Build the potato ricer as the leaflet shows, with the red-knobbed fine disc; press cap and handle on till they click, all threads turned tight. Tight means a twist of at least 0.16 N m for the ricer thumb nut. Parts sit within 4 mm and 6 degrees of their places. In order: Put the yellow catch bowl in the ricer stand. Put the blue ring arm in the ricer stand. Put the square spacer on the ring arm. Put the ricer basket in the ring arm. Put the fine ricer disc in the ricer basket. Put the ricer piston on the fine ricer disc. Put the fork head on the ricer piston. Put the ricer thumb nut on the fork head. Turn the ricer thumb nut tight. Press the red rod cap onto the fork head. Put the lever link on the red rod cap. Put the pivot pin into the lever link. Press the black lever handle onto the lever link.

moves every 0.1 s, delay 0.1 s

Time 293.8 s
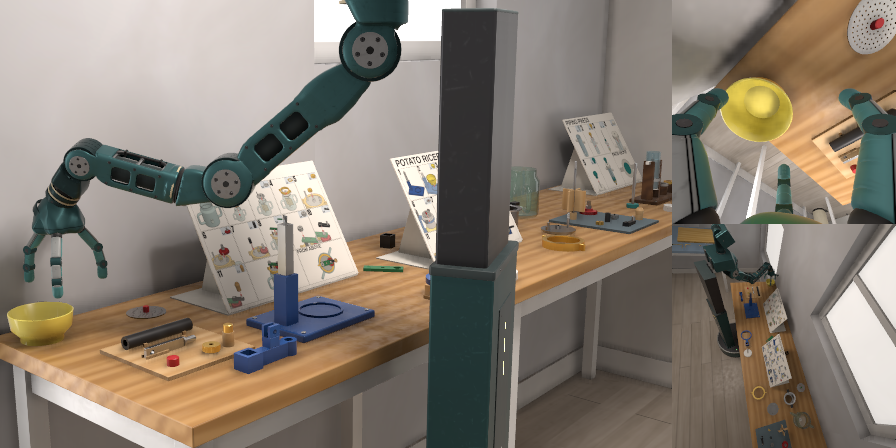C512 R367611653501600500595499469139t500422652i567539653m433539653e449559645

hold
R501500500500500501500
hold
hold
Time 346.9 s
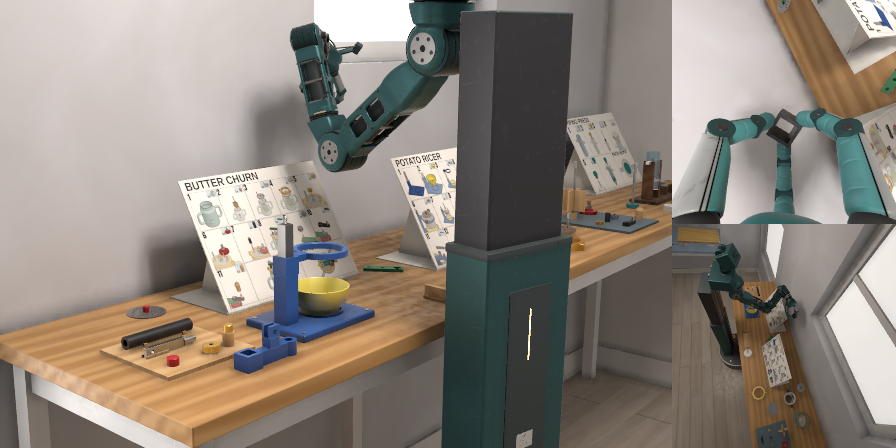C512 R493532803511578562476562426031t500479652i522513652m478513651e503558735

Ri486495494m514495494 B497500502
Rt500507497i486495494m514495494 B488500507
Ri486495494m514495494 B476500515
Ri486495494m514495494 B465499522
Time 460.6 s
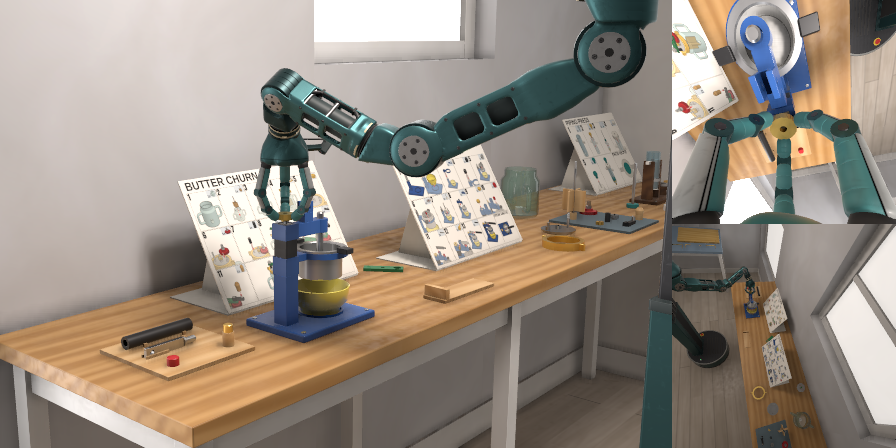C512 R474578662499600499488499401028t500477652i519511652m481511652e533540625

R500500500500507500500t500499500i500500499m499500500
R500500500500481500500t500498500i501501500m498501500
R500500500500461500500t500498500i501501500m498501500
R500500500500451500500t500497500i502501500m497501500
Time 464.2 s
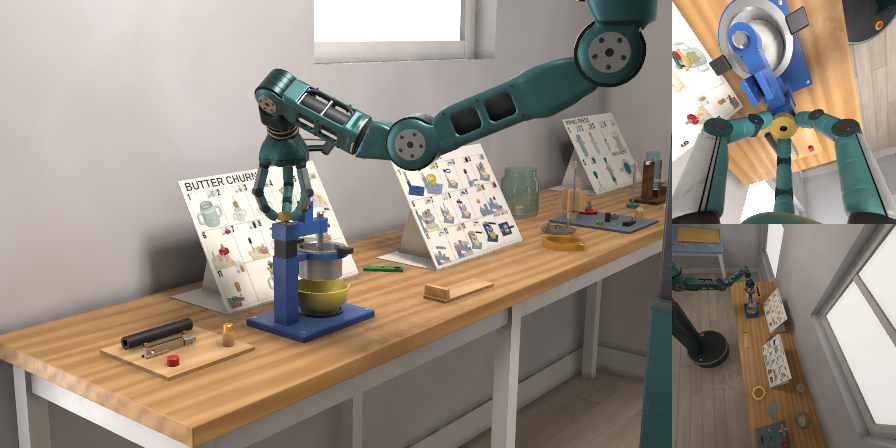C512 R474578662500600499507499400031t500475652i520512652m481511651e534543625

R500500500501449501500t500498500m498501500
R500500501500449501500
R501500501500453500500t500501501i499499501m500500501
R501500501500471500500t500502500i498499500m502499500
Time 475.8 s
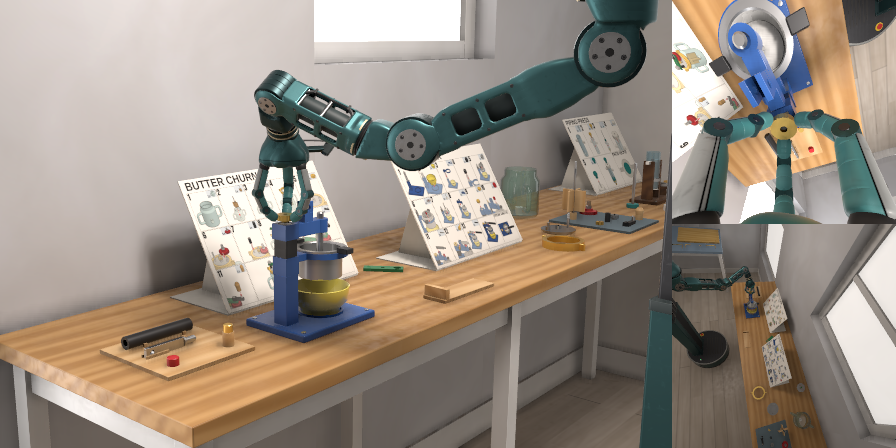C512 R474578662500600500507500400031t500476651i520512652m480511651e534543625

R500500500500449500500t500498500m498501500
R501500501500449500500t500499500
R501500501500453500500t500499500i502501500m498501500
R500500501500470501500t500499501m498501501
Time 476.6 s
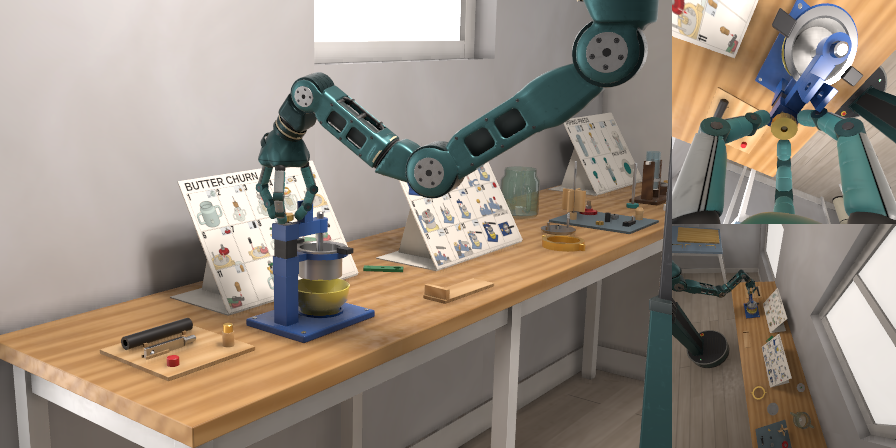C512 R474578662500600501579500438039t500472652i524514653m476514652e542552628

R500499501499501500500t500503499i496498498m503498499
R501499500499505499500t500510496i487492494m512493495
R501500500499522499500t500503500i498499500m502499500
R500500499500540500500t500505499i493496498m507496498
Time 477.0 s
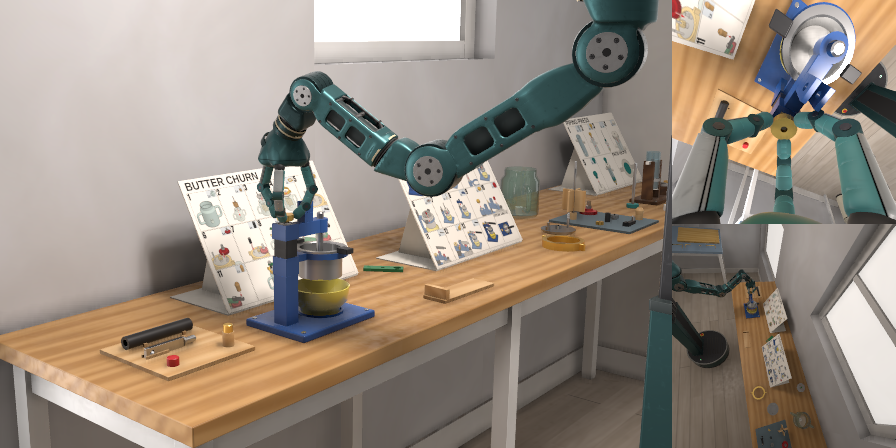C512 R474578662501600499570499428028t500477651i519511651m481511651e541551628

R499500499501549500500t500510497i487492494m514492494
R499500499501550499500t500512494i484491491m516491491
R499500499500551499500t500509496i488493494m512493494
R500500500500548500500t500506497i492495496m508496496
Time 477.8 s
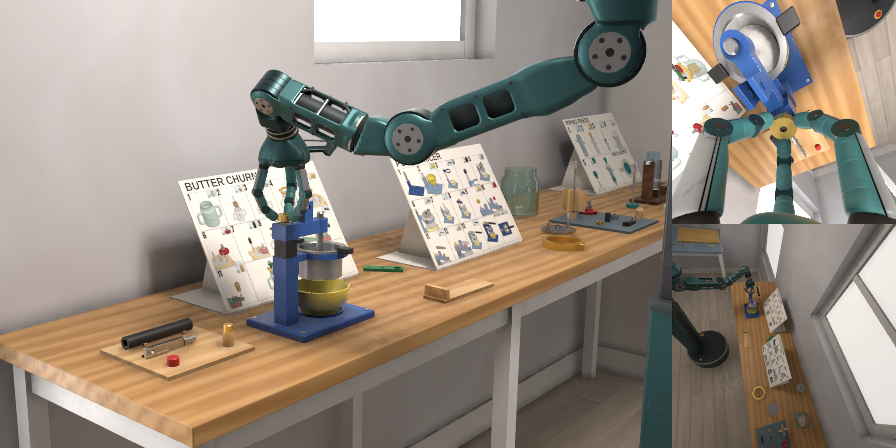C512 R474578662501600500491500400029t500476651i520511651m481511651e533539625

R501500500499451500500t500498500i502501500m498501500
R501500500500449501500t500498500m498501500
R500500500500449501500
R500500500500453501500t500500501i500500501m500500501
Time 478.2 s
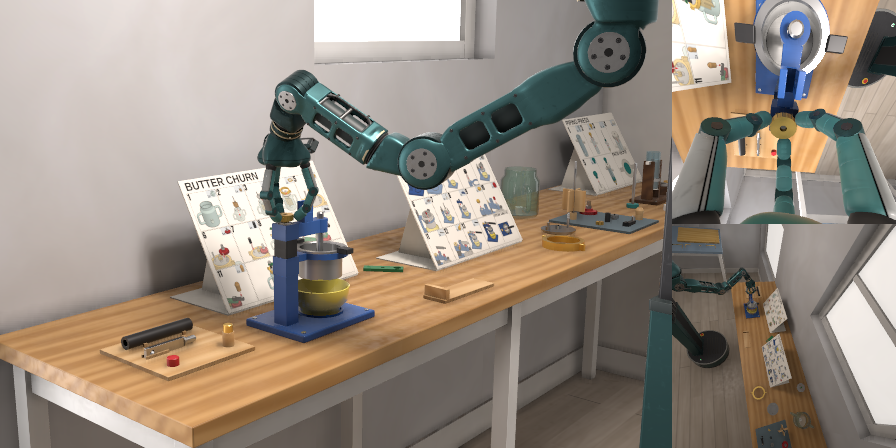C512 R474578661501600499559499419034t500474651i521512651m479512651e540550627

R500500501500471501500t500501500i499499500m501499500
R500500501500493500500t500508497i489494496m510494496
R501500500500520500500t500502501i499499501m501500501
R500500499500540500500t500505498i493496497m506496497
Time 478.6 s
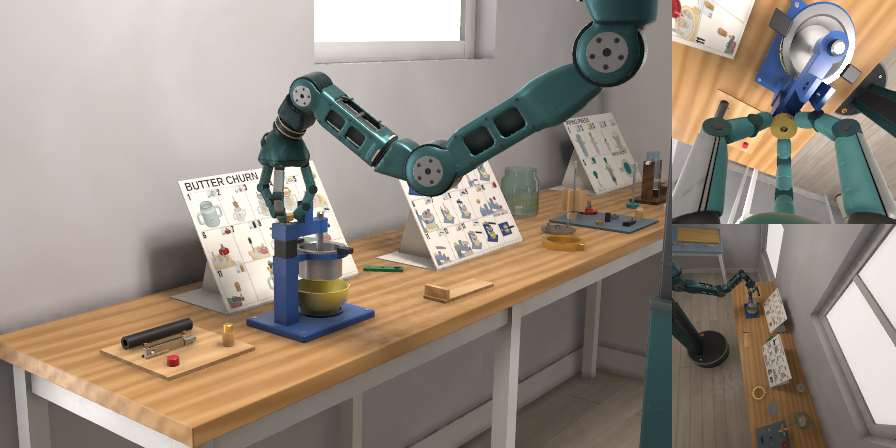C512 R474578662500600500570500428028t500477651i519511651m481511651e541551628

R500500500500549500500t500510496i486492493m514492493
R499500500500551499500
R499499500500551499500t500508497i489493495m511494495
R500499500501547499500t500506497i492495496m508495496
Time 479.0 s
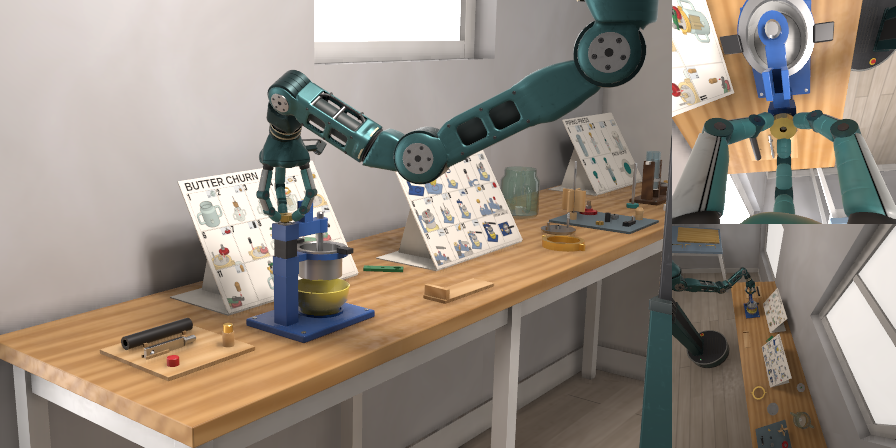C512 R474579662500600499505499400026t500477651i518511651m482510650e534543625

R500499500501530500500t500502499i497498499m503499499
R500499500501508500500t500499500i501500500m499500500
R500500500500481500500t500499500m499501500
R500500500499460500500t500498500i501501500m498501500
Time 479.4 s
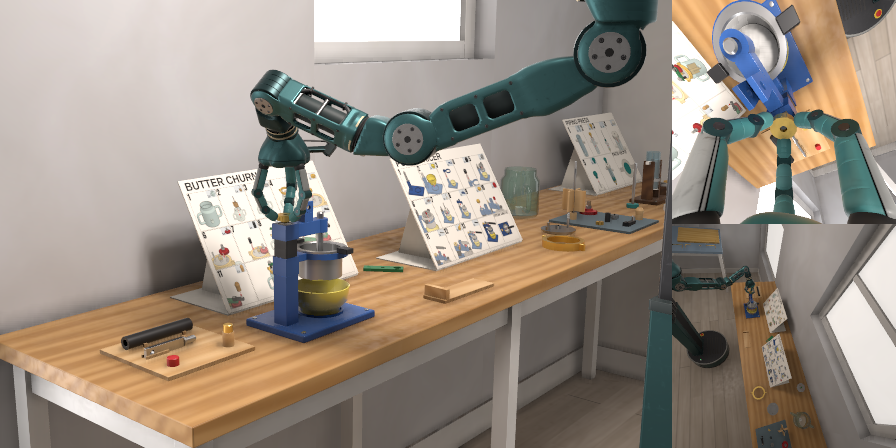C512 R474578662500600500490500400030t500476651i520512652m481511651e533540625

R501500500500451500500
R501500500500449500500
R501500501500449500500
R500500501500453501500t500500502i500500501m499500502
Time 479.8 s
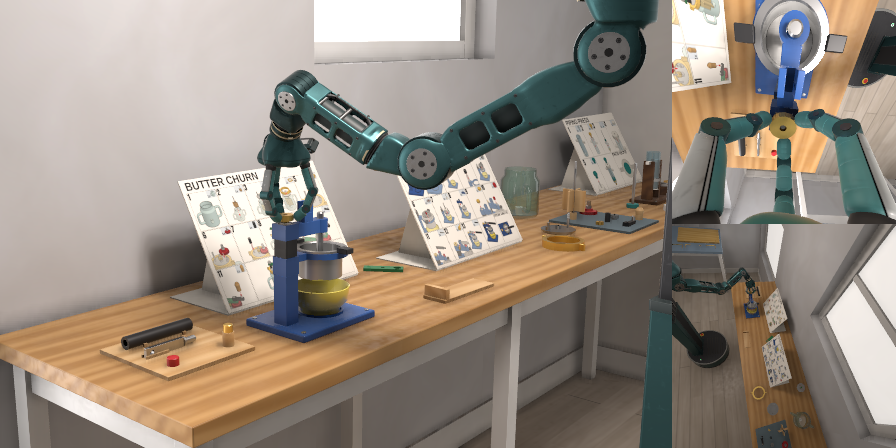C512 R474578662501600500559499419032t500474651i521512652m480512651e539550627

R500500501500471501500t500499501i499499500m500500501
R500500501500493501500t500506498i490494496m509495497
R500501500499519500500t500515493i480489490m519489490
R500501499499539500500t500515494i481489490m518489490
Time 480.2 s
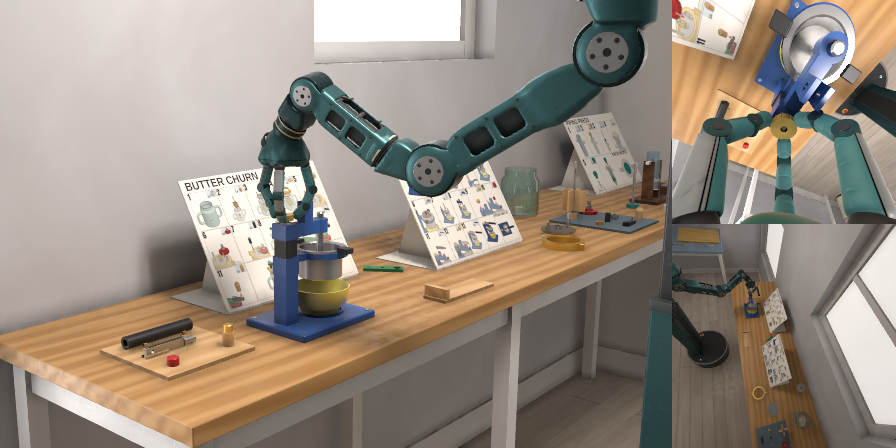C512 R474578662500600499570499429027t500478651i518510651m482511651e541551628

R499500499500549499500t500507498i489494495m510494495
R499499499501551499500
R499499499501552499500t500506498i490494496m509495496
R500500500501548500500t500504498i493496497m507496497
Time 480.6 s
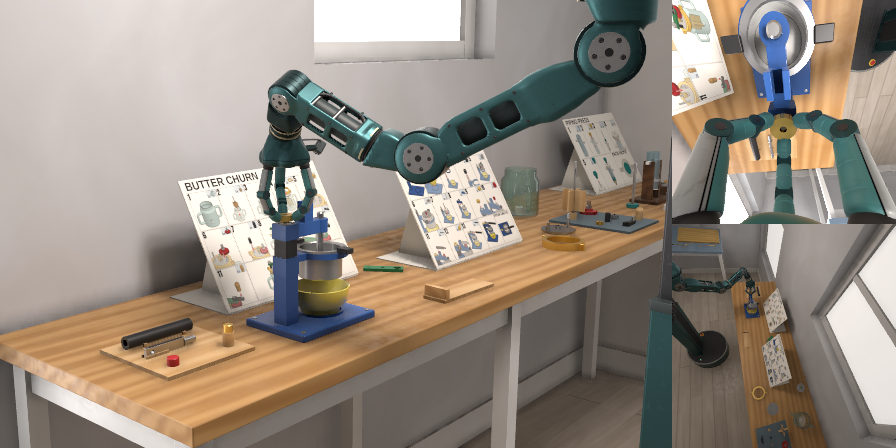C512 R474578662500600499506499400026t500478651i518510651m482511651e534543625

R500500500501531500500t500502499i497499499m502499499
R500500500501508499500t500499500i500500499m499500500
R500500500500481499500t500499500i501501500
R500500500499461500500t500498500i501501500m499501500
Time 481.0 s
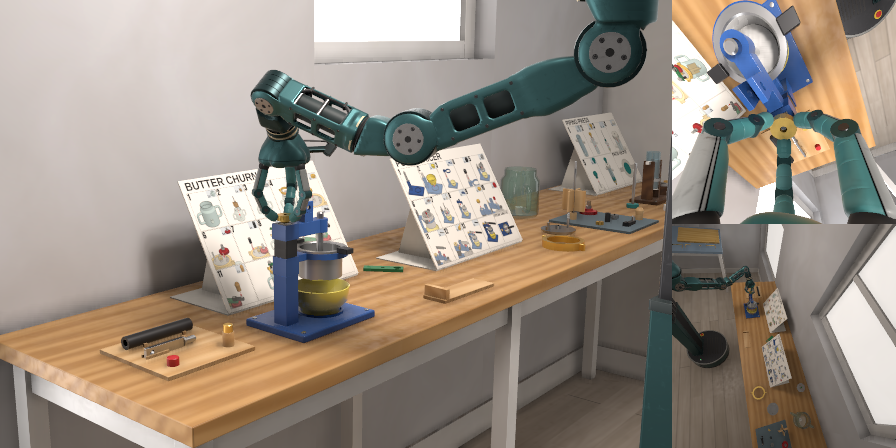C512 R474578662501600500491500400029t500476651i519511651m481511651e533540625

R500500500500451500500t500498500i502501500m498501500
R500500500500449501500
R501500501500449501500
R501500501500453501500t500500501i499500501m500500501
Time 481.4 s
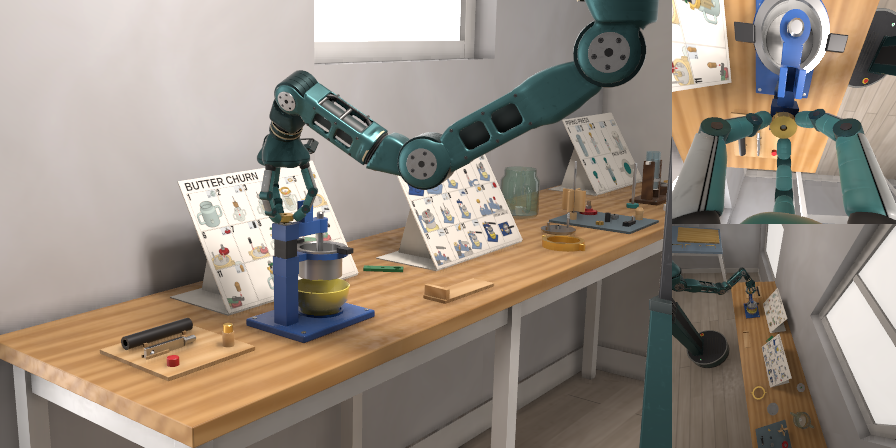C512 R474578661501600499559499419033t500474651i521512651m479512651e540550627

R500500501500471500500i499499500m501500500
R500500501500493500500t500507498i490494496m510494496
R500500500500519500500t500516494i480489490m520489490
R500500499500539500500t500516493i479488489m520488489
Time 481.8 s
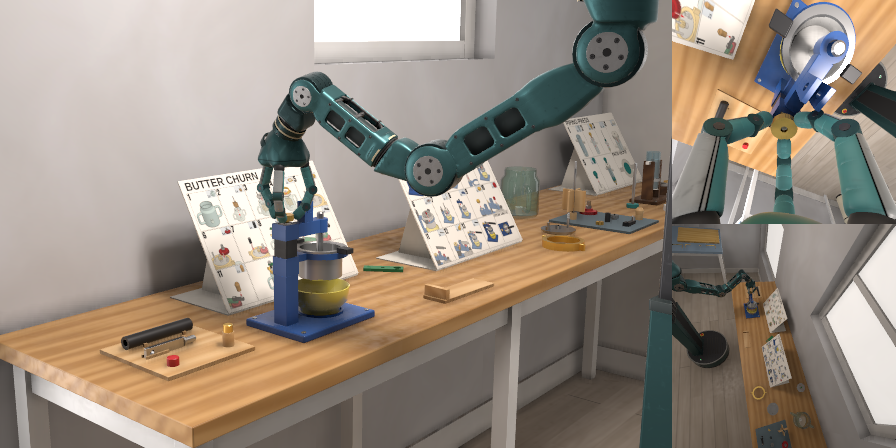C512 R474579662500600500570499429026t500478651i518511651m482511651e541551628

R500499499500549500500t500508497i488493495m512493495
R500499499500551500500t500505498i491495496m509495496
R500499500500552499500
R500500500501548499500t500504498i494496497m506496497
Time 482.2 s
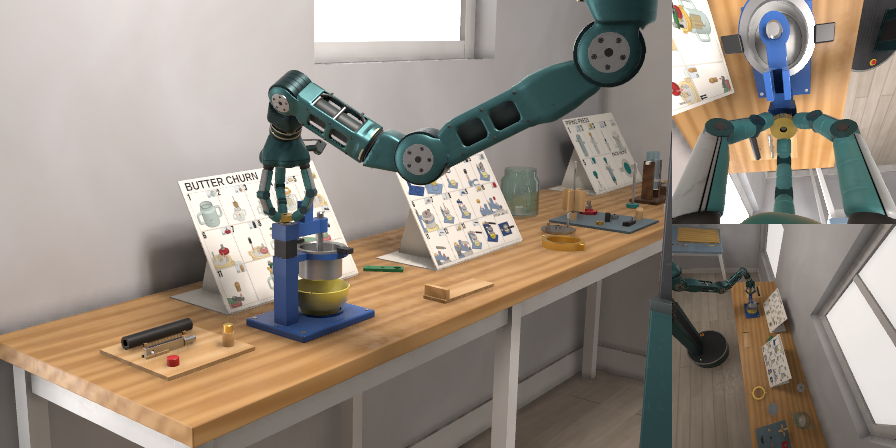C512 R474579662500600499506499400026t500478651i518511651m482511651e534543625

R500499500501530499500t500501499i498499499m502499499
R500499500501507500500t500499500i501500500m499500500
R500500500500481500500t500499500
R500500499500461500500t500498500i501501500m499501500
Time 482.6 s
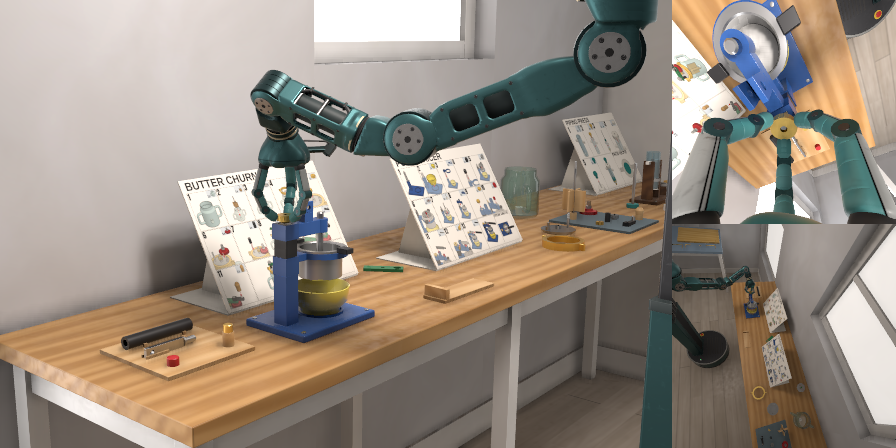C512 R474579662500600500491500400029t500476651i520511652m481511651e533540625

R501500500500451500500t500498500i501501500m498501500
R501500500500449500500
R500500501500449500500
R500500501500453501500t500500501i500500501m500500501
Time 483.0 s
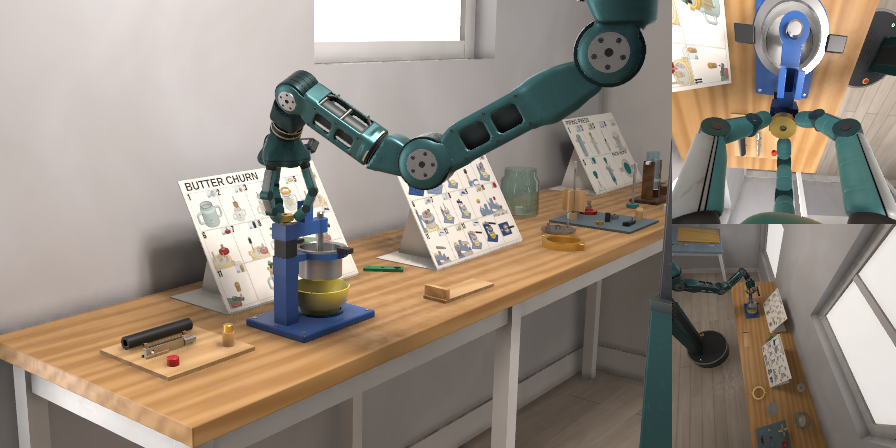C512 R474578661501600500559499419033t500474651i521512652m479512651e539550627

R500500501499471501500i499499500
R500500501499493500500t500507498i490494496m509495497
R501500500500519500500t500515494i480489490m519489491
R500500499500539500500t500515493i480488489m520489489
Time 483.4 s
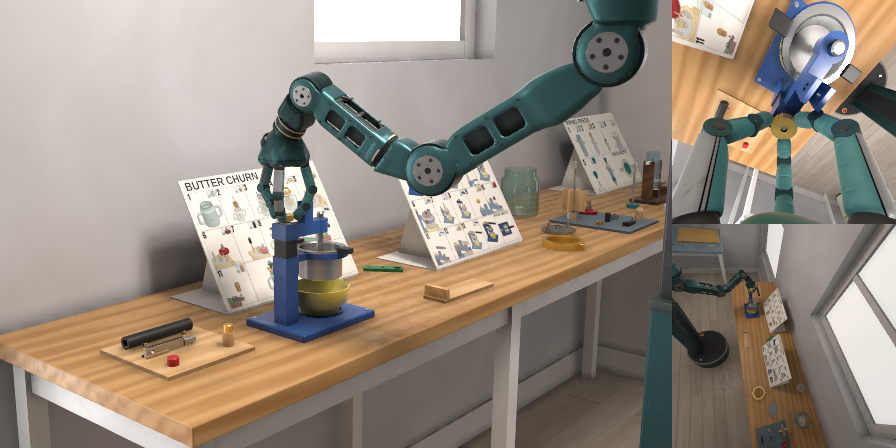C512 R474579662500600499570499429026t500478651i518510651m482511651e541551628

R499500499500549500500t500507498i489493495m511494495
R499500499500551499500t500502500i494497498m505497498
R500499499501551499500t500503499i493496497m506497497
R500500500501548499500t500503499i494497498m505497498
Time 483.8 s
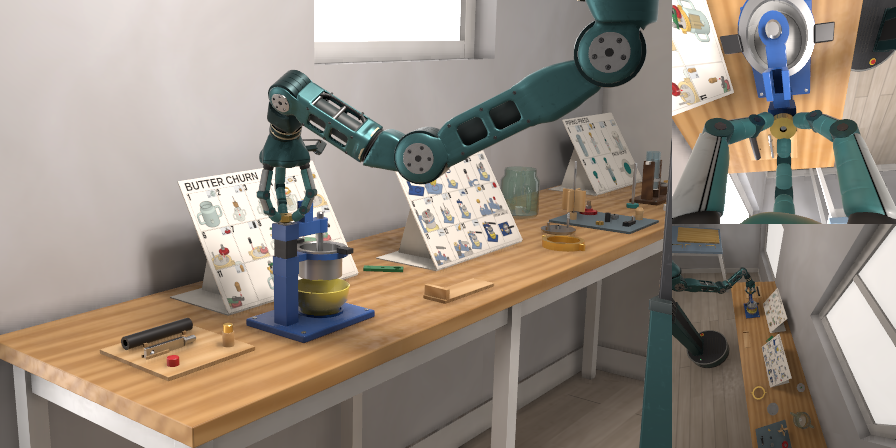C512 R474578662500600499506499400027t500477652i518511652m481511651e534543625

R500500500501531499500t500502499i498499499m502499499
R500500500501507500500t500500499i500500499m501500500
R500500500500480500500t500499500i501500500m499500500
R500500500499461500500t500498500i501501500m499501500
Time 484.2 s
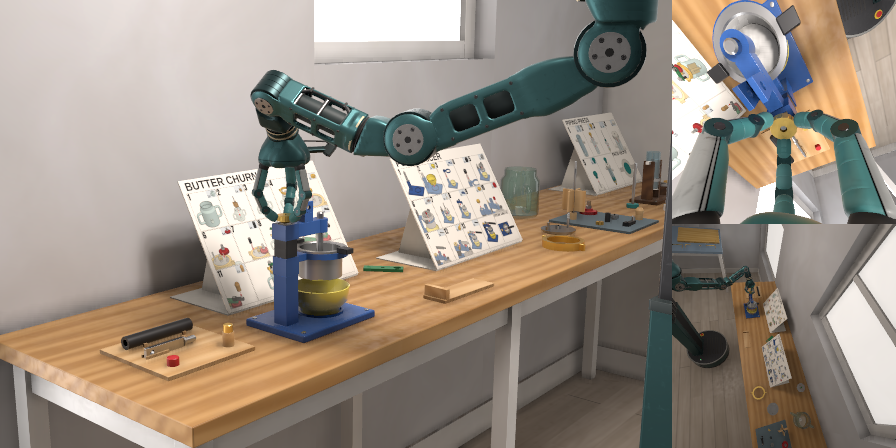C512 R474579662500600500491500400029t500476651i520511651m481511652e533540625

R500500500500451500500t500498500i502501500m498501500
R500500500500449500500t500498500
R501500501500449500500
R501500501500453501500i502501500m498501500
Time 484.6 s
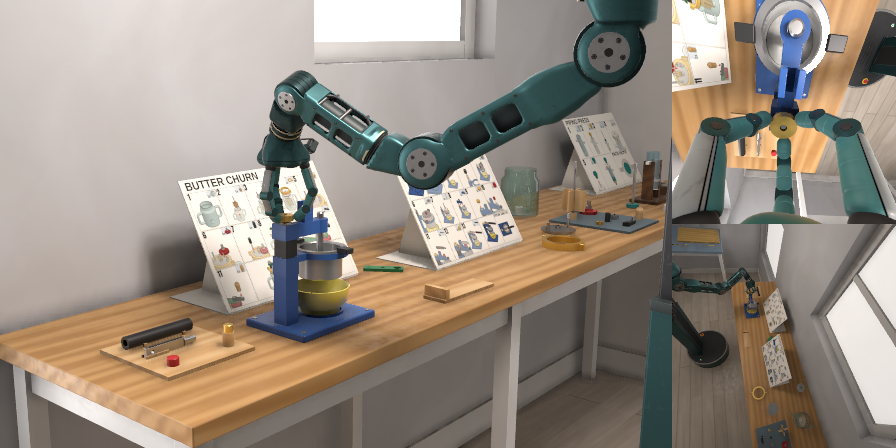C512 R474578662501600500559499419033t500474651i521512652m479512652e539550627

R500500501500470501500t500499501i503501501m497502501
hold
Rt500499501
R500500500500500500500t500499500i501501500
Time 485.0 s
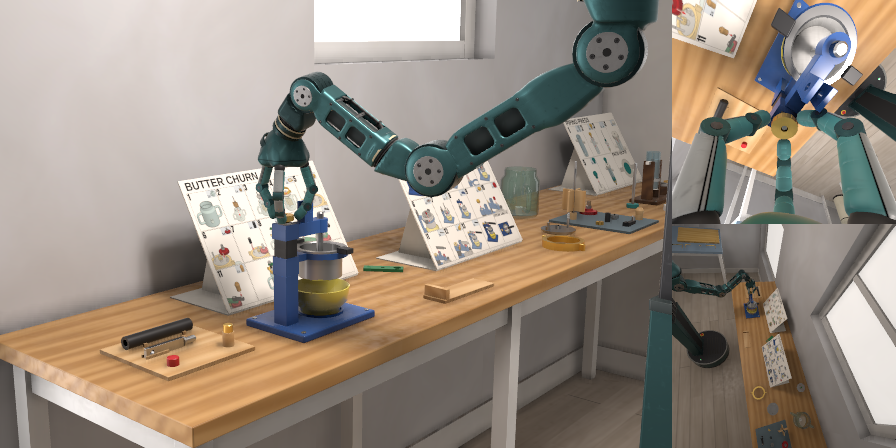C512 R474578662500600500578500438038t500473652i524514652m477514652e541552628

Rt500499500m499501500
R501500500
Rt500503500i498499500m503498500
R501501500t500502499i497498499m503498499
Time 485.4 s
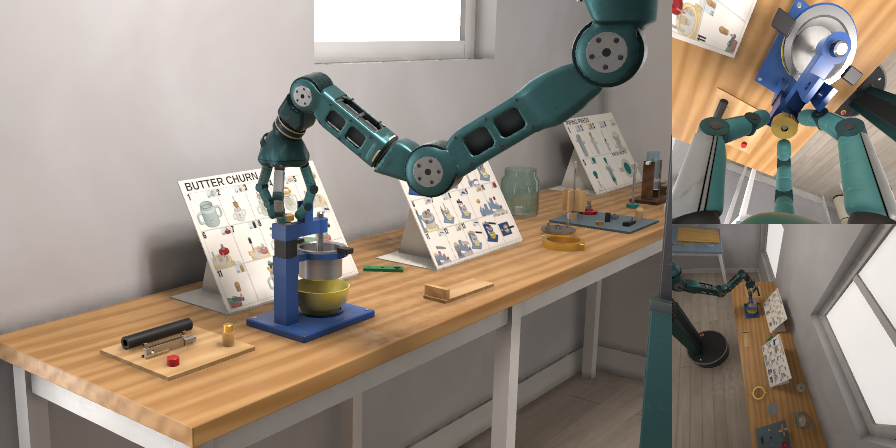C512 R474578662500600500578500438039t500472652i524514652m476514653e542552628

R500501500499504500500t500509497i488493495m513493495
R500501500499521500500t500503500i498499500m502499500
R500500500500539500500t500506498i493496497m508496497
R500500499500549500500t500510496i487492494m514492493
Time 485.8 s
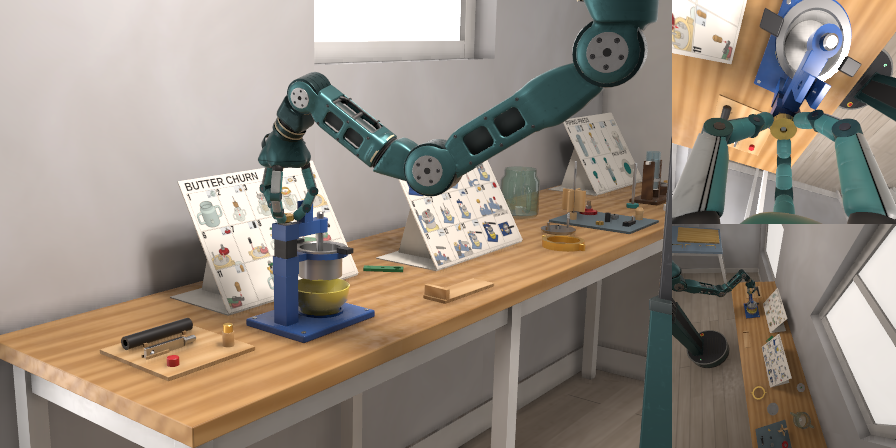C512 R474579662500600499557499418029t500477652i519511651m481511652e540550627

R500500499500551499500t500512495i485491492m517491491
R500499500501551499500t500510496i488493494m513492493
R500499500501547499500t500507497i492495496m509495495
R500499500501529500500t500502499i497498499m503498499
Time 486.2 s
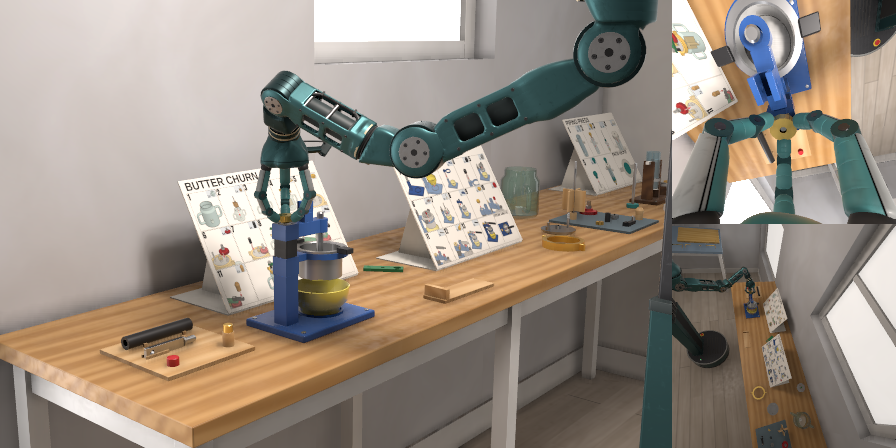C512 R474579662500600499489499401026t500478651i518510650m482510651e533540625

R500499500500507500500t500499500i501500500m499500500
R500499500500481500500t500499500i501501500
R500500500500461500500t500498500i501501500m499501500
R501500500500451500500m499501500
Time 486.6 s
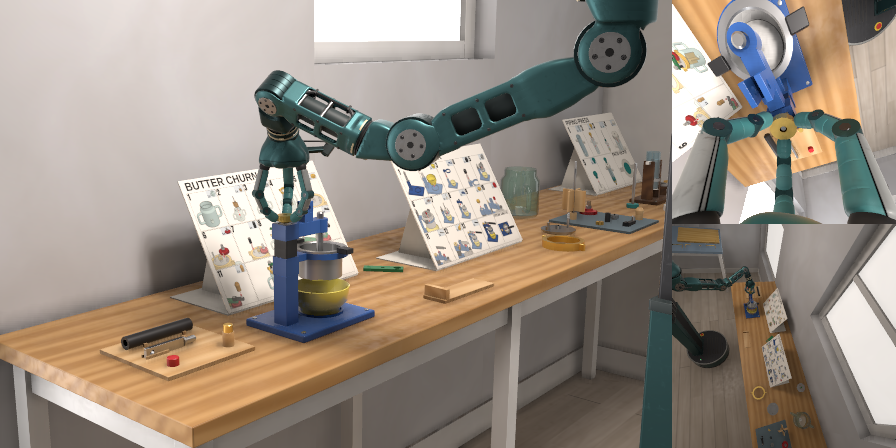C512 R474579662500600499508499400030t500475651i520512651m480511651e535543625

R501500500500449501500i501500500
R500500501500449501500
R500500501500452501500t500500501i500500501m500500501
R500500501500470500500t500501500i498499500m503499500
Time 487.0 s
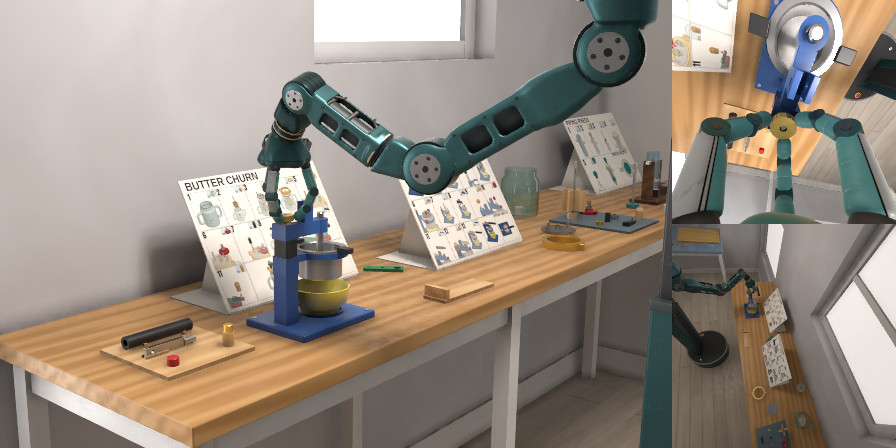C512 R474579662500600500572500430032t500474651i521512651m480512651e541552628

R500500500500493500500t500510496i487493494m513493494
R500500500499520500500t500518492i478487488m522487487
R500500500499540500500t500515493i480489489m520488488
R500500500500549500500t500512495i483490491m517490491
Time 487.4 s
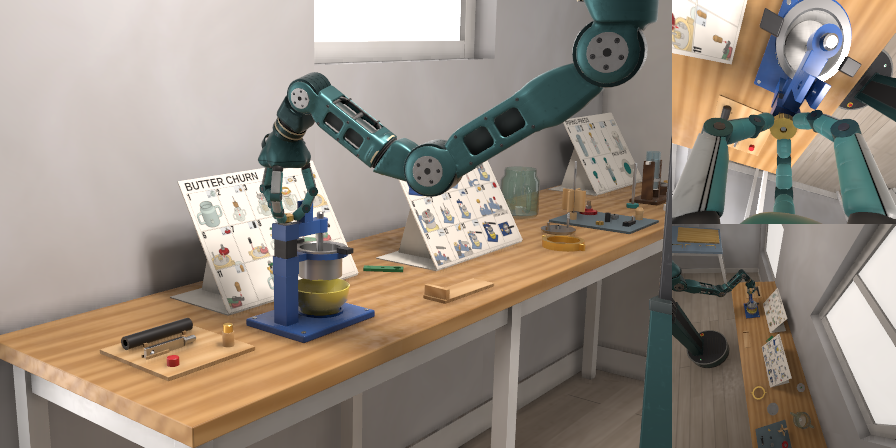C512 R474579662500600499557499418025t500478650i518510650m482510651e540550627

R500499499501551499500t500510496i485491493m515491492
R500499500501551499500i486492493m514492493
R500500500500548499500t500507497i490494495m510494495
R500499500500530500500t500502499i496498498m504498498
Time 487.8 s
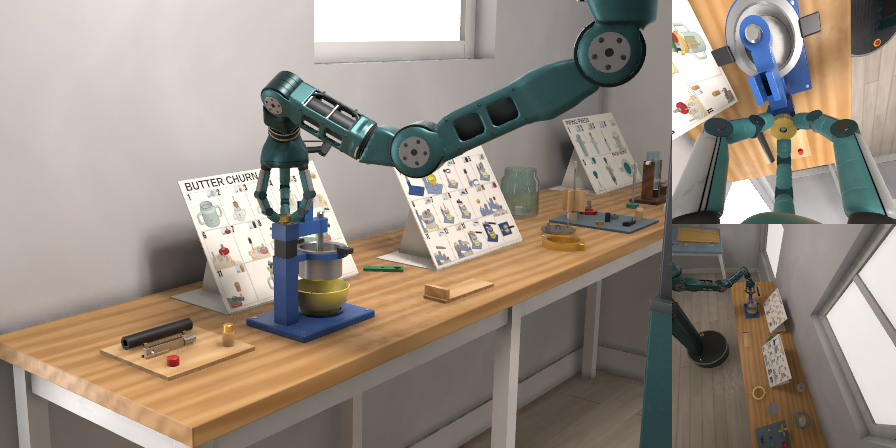C512 R474579662500600499489499401026t500478651i518510651m482510651e533540625

R500499500501507500500t500499500i500500499m499500500
R500500500500480500500t500499500i501500500
R501500500500460500500t500498500i501501500m499501500
R501500500500451500500
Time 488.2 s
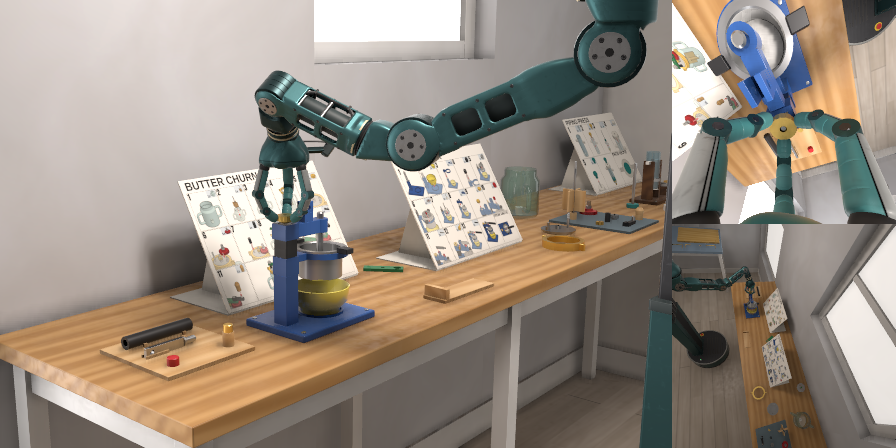C512 R474579662500600499508499400030t500475651i520511651m480511651e535543625

R501500500500449500500
R500500501500449501500
R500500501500453501500t500499501i500500501m499500501
R500500501500471501500t500501501i502501501
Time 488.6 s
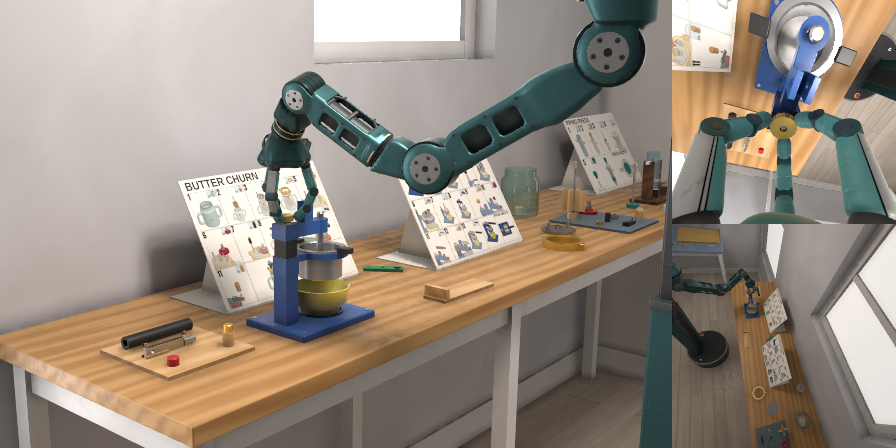C512 R474579662500600500572499430032t500475651i521512651m480512651e541552628

R500500500500493500500i502501501
R501501500499519500500t500502500i496498499m504497499
R500500499499539500500t500510496i485491493m515492493
R500500499500550500500t500501500i498499500m502499500
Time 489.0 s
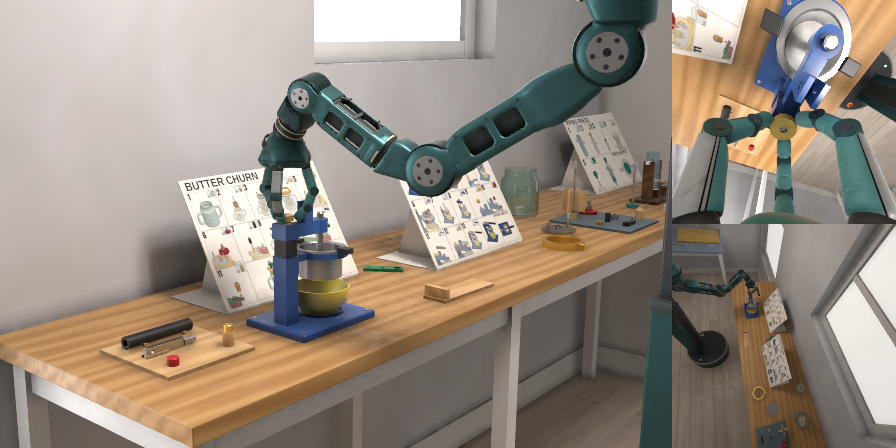C512 R475579662500600498558499418028t500476652i519511651m481511652e540551627

R499499500501552499500t500507497i494496497m508495496
R499499500501551499500t500512495i487493493m514492493
R500500501501547499500t500509497i490494495m511494495
R500499501501530500500t500502499i497498499m503498499
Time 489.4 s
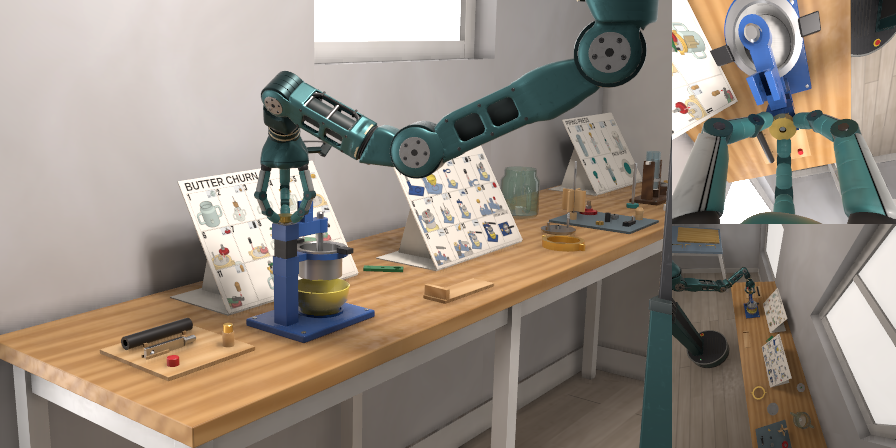C512 R474579662500600499489499401027t500477651i518511651m482510651e533540625

R501499501500507500500t500498501i501501501m499501501
R501499500500481500500t500498500i502501500m498501500
R501500501500461500500t500498500i502501500m498501500
R500500500500451500500t500497500i502501500m498501500
